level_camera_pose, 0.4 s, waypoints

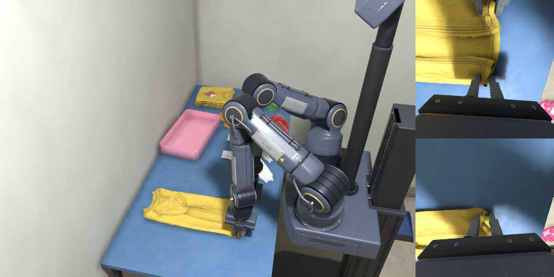R 118 1144 1043, -9 99 -5, 96 8 -26, 21. L 85 1145 909, -5 99 11, 96 8 -27, 21. Base. Camera 1159, -2 60 80, 100 3 0
R529786511491599495596508474021 L521786477495599511596508473021 B500500500

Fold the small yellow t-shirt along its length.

R529786511491599495596508474016 L520787477495599510596507474016
